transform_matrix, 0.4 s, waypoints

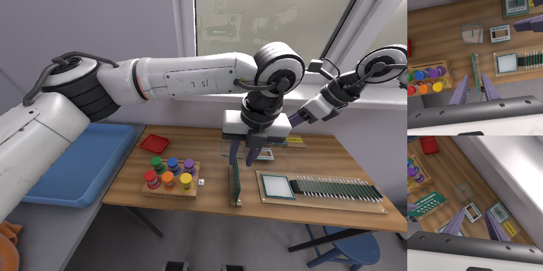R 525 -249 171, 30 30 -91, 70 -71 0, 59. L 390 -92 159, 9 0 -100, -5 -100 0, 38. Base. Camera 152 4 488, 72 3 -70, 5 -100 0
right matrix: 0.648 0.700 0.299 0.525 0.635 -0.714 0.295 -0.249 0.420 -0.001 -0.907 0.171; gripper: 0.059
left matrix: 0.995 -0.054 0.085 0.390 -0.053 -0.999 -0.004 -0.092 0.085 0.000 -0.996 0.159; gripper: 0.038
base: 0.000 0.000 0.000

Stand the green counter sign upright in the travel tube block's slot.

left matrix: 0.995 -0.045 0.085 0.391 -0.045 -0.999 -0.004 -0.096 0.085 0.000 -0.996 0.126
